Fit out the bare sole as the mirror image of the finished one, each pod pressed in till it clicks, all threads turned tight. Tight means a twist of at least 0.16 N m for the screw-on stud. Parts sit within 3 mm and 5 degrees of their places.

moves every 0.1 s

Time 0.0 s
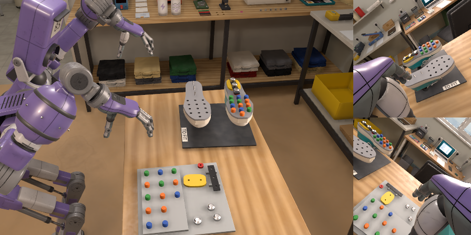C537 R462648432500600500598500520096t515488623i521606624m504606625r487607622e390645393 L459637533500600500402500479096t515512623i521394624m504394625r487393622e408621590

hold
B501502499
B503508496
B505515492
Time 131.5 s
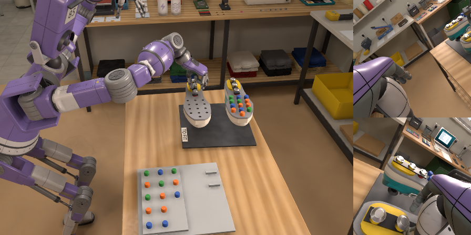C537 R518685551499600500599501485019t509523624i515569625m507544569r490540562e449648495 L443637631500600500400500490096t515512623i521394624m504394625r487393622e382645662

R503499525501492499500t507502501m500500502
R490500517500493500500t509507500m499500502r500500502
R475500505500493500500t506508499
R481499490500493499500t501502500m500500502
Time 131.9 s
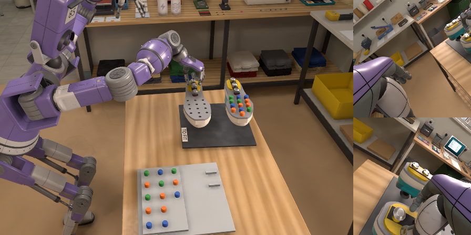C537 R514685559500600500600500496017t517525624i516569625m506544571r490540566e449649496 L443637632500600500400500490096t515512623i521394624m504394625r487393622e382645663

R496499480501494500500t498500500m500500502
R500500477500496501500t498499500i499499500
R499501476500497501500m500499502e498500475
R512500485i499494499e499499493
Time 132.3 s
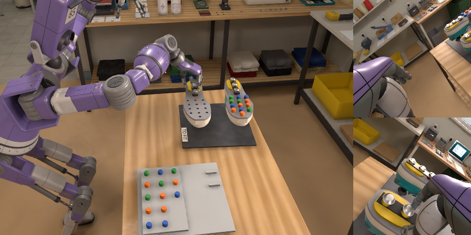C537 R512685550500600500600500504018t515525624i515572626m506544574r490540566e449650484 L443637632500600500400500490096t515512623i521394624m504394625r487393622e382645663

R526499497i500495499
R518501511i500499499
R501501520
R498500523i500501500
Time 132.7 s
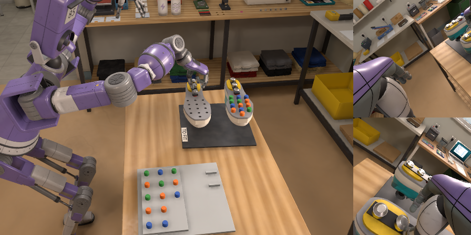C537 R518684552499600500600501504018t510523624i515568625m506543575r490540566e449650491 L443637631500600500400500490096t515512623i521394624m504394625r487393622e382645662

R500500524
R488500517t508506500
R475501504t507508499
R483500489t501502500e499497478
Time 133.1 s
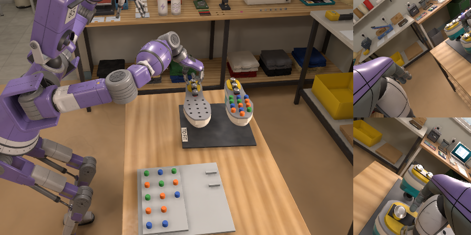C537 R513685558500600500600500504017t517524624i515569625m506543575r490540566e449650493 L443637632500600500400500490096t515512623i521394624m504394625r487393622e382645663

R498499481t499500500
R501500478
R500501476t499500500i499495500
R512500485i499493500
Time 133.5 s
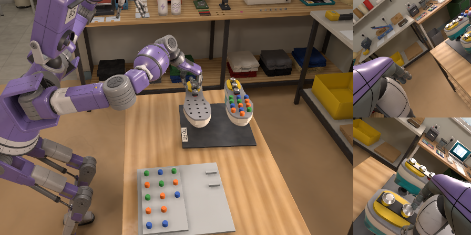C537 R512685550500600500600500504018t516525624i515572626m506543575r490540566e449650484 L443637632500600500400500490096t515512623i521394624m504394625r487393622e382645663

R525499498i500496500
R517500512i500499500
R502501520i500501500
R498500523500500499500
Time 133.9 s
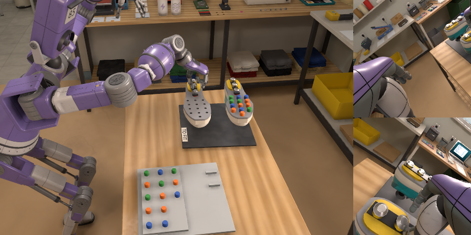C537 R518684552499600500600501504019t510522624i515569626m506543575r490540566e449650491 L443637631500600500400500490096t515512623i521394624m504394625r487393622e382645662

R500500524
R488501516t508507500e499495504
R475501504t506508499
R483499488t501502500
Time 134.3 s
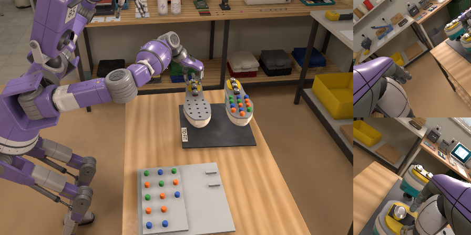C537 R513685559500600500600500504016t517525624i515569626m506543575r490540566e449649493 L443637632500600500400500490096t515512623i521394624m504394625r487393622e381644663

R498499480t499500500
R501501477t498499500
R500501476i500495499
R512500485i500493499
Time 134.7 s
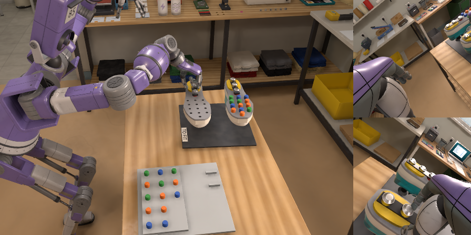C537 R512685550500600500600500504018t515525624i515571626m506543575r490540566e449650484 L443637632500600500400500490096t515512623i521394624m504394625r487393622e381644663

R526500498i500496499
R517501512i499500500
R502500519i500501500
R499499522
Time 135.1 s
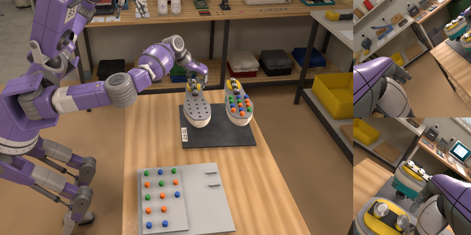C537 R518685552500600500600500504019t510522624i515569625m506543575r490540566e449650491 L443637631500600500400500490096t515512623i521394624m504394625r487393622e381644663

R500499524t506503500e499496523
R488500517t508507500e499495505
R475500503t506509499e500496485
R482500489t501502500
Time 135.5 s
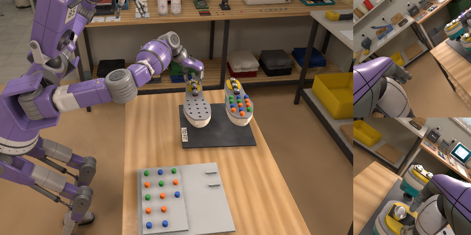C537 R513685559500600500600500504016t517525624i515569625m506543575r490540566e449649493 L443637632500600500400500490096t515512623i521394624m504394625r487393622e381644663

R498499480t499500500
R502501477
R500501476i499496499
R512500485t499499500i499494499
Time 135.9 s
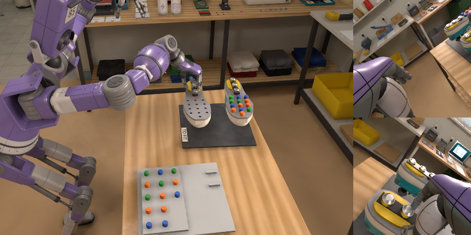C537 R512685550500600500600500504017t516525624i515572626m506543575r490540566e449650484 L443637632500600500400500490096t515512623i521394624m504394625r487393622e381644663

R525499497
R518501511i500499500
R502501520
R498500523
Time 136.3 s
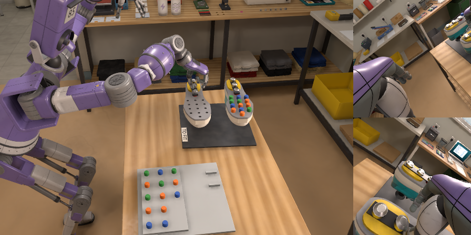C537 R518684552500600500600500504019t510522624i515569625m506543575r490540566e449650491 L443637631500600500400500490096t515512623i521394624m504394625r487393622e381644663

R500500525t506502500e498496522
R488500517t508507500
R475500503t506508499
R483499488t501502500
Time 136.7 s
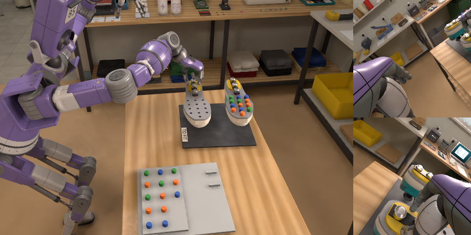C537 R513685559500600500600500504016t516525624i515569625m506543575r490540566e449649493 L443637632500600500400500490096t515512623i521394624m504394625r487393622e381644663

R498499480t499500500
R501501477t498499500
R500501476
R512500485i499493499
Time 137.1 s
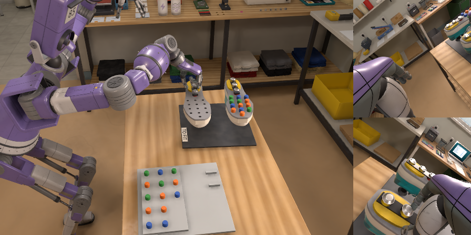C537 R512685550500600500600500504018t515525624i515571626m506543575r490540566e449650484 L443637632500600500400500490096t515512623i521394624m504394625r487393622e381644663

R526500498i500497500
R517501512
R502500519i500501500e500495519
R498500523
